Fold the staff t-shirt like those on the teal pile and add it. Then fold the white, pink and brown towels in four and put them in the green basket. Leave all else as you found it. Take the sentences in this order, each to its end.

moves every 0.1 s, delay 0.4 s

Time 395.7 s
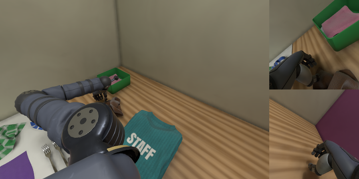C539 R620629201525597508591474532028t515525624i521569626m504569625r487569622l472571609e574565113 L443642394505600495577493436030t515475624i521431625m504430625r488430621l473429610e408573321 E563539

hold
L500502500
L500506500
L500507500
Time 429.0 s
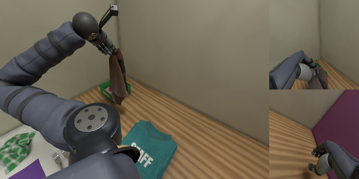C539 R620629201525597508591474532028t515525624i521569626m504569625r487569622l472571609e574565113 L475547388540581543548522415000t517462624i522450626m503453626r487453622l472451609e403553314 E563539

hold
hold
L501500500
L505501499501502500500
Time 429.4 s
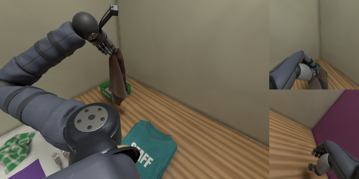C539 R620629201525597508591474532028t515525624i521569626m504569625r487569622l472571609e574565113 L475547388540581543548522415000t517462624i522450626m503453626r487453622l472451609e403553314 E563539

L511501498501503500500
L515501497500504500500
L516501497500504500500
L517501497501505500500
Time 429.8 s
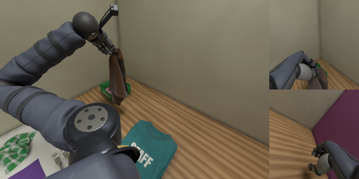C539 R620629201525597508591474532028t515525624i521569626m504568625r487569622l472571609e574565113 L476547388540581543547522415000t517462624i522450626m503453626r487453622l472451609e404553314 E563539

L518500497501505500500
L519500496501505500500
L520501496500505500500
L522502495500506500500
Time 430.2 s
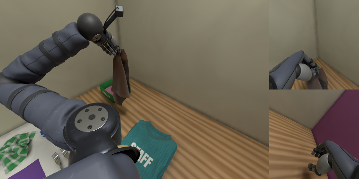C539 R620629201525597508591474532028t515525624i521569626m504568625r487569622l472571609e574565113 L482547386543580541542523412000t517461624i522450626m503453626r487453622l472451609e405552318 E563539

L523501495501506500500
L524501494501506500500
L525501493501507500500
L525501492501507500500
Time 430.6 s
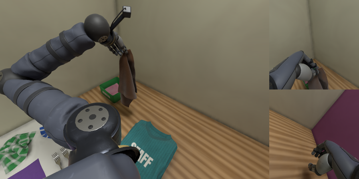C539 R620629201525597508591474532028t515525624i521569626m504569625r487569622l472571609e574565113 L490547385545580539536523410000t517461624i522450626m503453626r487453622l472451609e407551322 E563539

L526501492501507500500
L527501491501508500500
L527501490501508500500
L527501488501507501500
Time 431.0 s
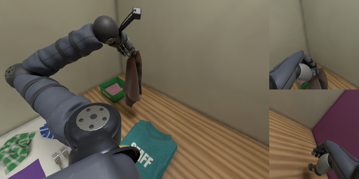C539 R620629201525597508591474532028t515525624i521569626m504568625r487569622l472571609e574565113 L501547382549580536527525407000t517461624i522449626m503453626r487453622l472451609e411550328 E563539

L528501487501507501500
L530501486500507501500
L531501486500507502500e529506529
L531502486500507502500
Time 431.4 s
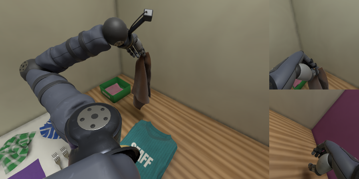C539 R620629201525597508591474532028t515525624i521569626m504569625r487569622l472571609e574565113 L514548377552580531516526405000t517461624i522449626m503453626r487453622l472451609e418549338 E563539

L532501485501507502500
L533501484501508502500
L533501483500508502500
L533501482500507502500
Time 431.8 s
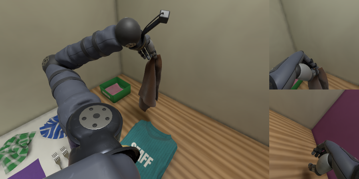C539 R620629201525597508591474532028t515525624i521569626m504569625r487569622l472571609e574565113 L527548371553581526505527404000t517461624i522449626m503453626r487453622l472451609e431550349 E563539

L534501482501507502500
L535502482501508502500
L534502481501508502500e547505510
L533501480501508502500
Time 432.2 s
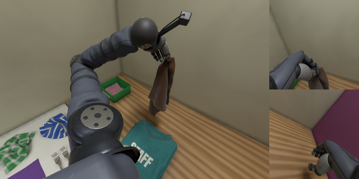C539 R620629201525597508591474532028t515525624i521569626m504569625r487569622l472571609e574564113 L541548363553582520494528404000t517461624i522449626m503453626r487453622l472451609e451556361 E563539

L532501479501508502500e540499504
L532502479500507502500e537495502
L531502478500507501500e532492501
Re501499500 L530502478500508501500e529491499
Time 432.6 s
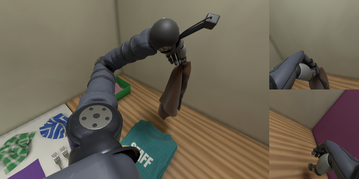C539 R620629201525597508591474532028t515525624i521569626m504568625r487569622l472571609e574565113 L556549355552584516482529406000t518461624i522449626m503453626r487453622l472451609e472559365 E563539

L529502478501508502500e529492497
L528503477501507503500e530488495
L528503477501506504500e528482494
L528504477501505505500e526478493
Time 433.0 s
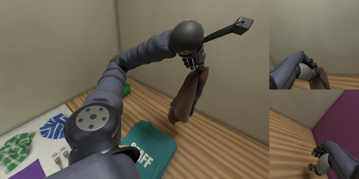C539 R620630201525597508591474532028t515525624i521569626m504569625r487569622l472571609e574565113 L568550347551585511473528408000t518461624i522449626m503453626r487453622l472451609e483558366 E563539

L527505477501505506500e526477491
L526507477501505506500e529484489
L526508478501505506500e527486489
L525509479501504506500e526486488
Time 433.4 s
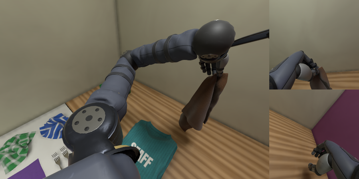C539 R620629201525597508591474532028t515525624i521569626m504569625r487569622l472571609e574564113 L581551335546588507461528412000t518461624i522449626m503453626r487453622l472451609e499550363 E563539

L524509480501504506500e526489487
L523510480501504505500
L523510480501504505500
L522510481501504505500
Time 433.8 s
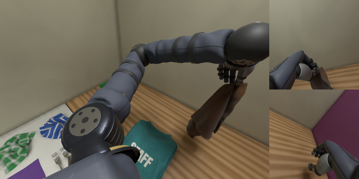C539 R620629201525597508591474532028t515525624i521569626m504568625r487569622l472571609e574564113 L592554326538592506453525415000t518461624i522449626m503453626r487453622l472451609e511542358 E563539

L521510482502504505500
L520510483502504505500
L519509483501503505500
L518509484501502505500
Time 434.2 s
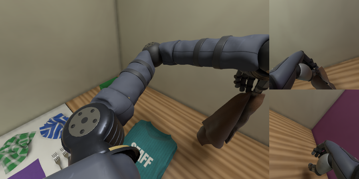C539 R620629201525597508591474532028t515525624i521569626m504569625r487569622l472571609e574564113 L601558318532595506447523418000t518461624i522449626m503453626r487453622l472451609e519541354 E563539

L516509484502502505500e518496484
L515509485502502505500e517497484
L513509485501502505500e515497485
L512510486501502504500e514500486
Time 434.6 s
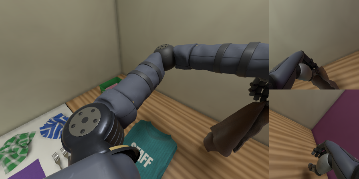C539 R620629201525597508591474532028t515525624i521569626m504568625r487569622l472571609e574564113 L610563310523597507441520421000t518460624i522449626m503453626r487453622l472451609e532541346 E563539

L511509487501502504500
L510509488501501504500
L510508489501501504500
L509508490501502503500
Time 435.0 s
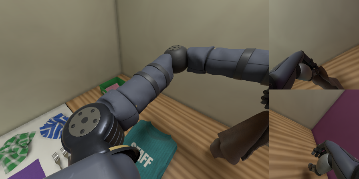C539 R620629201525597508591474532028t515525624i521569626m504569625r487569622l472571609e574564113 L615566305517598508438517423000t518460624i522449626m503453626r487453622l472451609e537540340 E563539

L507507491501502502500
L504504494501501502500
hold
hold
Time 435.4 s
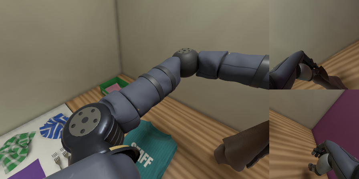C539 R620629201525597508591474532028t515525624i521569626m504569625r487569622l472571609e574564113 L620570299511599510435514425000t518460624i522449626m503453626r487453622l472451609e543541333 E563539

hold
E497500
E482500
E454501
